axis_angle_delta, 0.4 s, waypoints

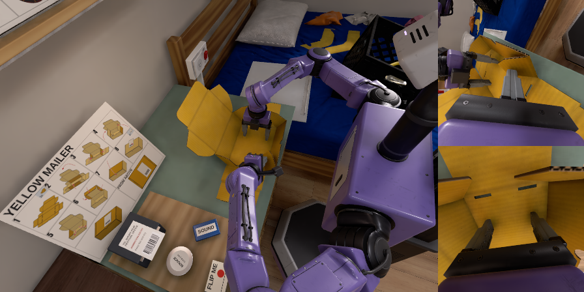R 441 -106 15, 0 0 -100, -99 -13 0, 80. L 369 21 45, -4 -82 -57, -26 56 -79, 0. Base. Camera 249 468 751, 33 -50 -80, -89 -44 -10

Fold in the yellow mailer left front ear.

right position: -0.1 0.0 -0.8; rotation: 0.72 -0.69 0.05 0.1; gripper: 8.0
left position: -0.2 -0.5 -0.2; rotation: -0.66 -0.24 0.71 0.3
base: 0.0 0.0 0.0
